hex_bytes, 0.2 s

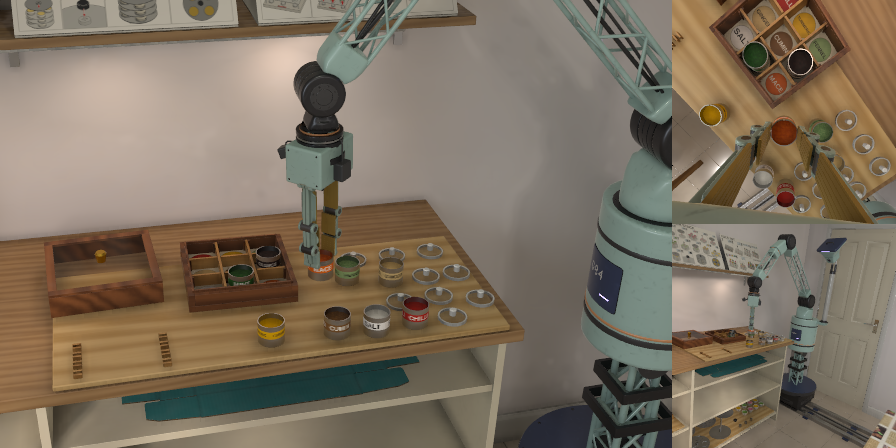R -9 935 1637, 2 100 0, 53 -1 85, 49. Camera 1066, 1 47 88, 100 -2 0

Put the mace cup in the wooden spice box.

A4F73A77C8098007FFC5A
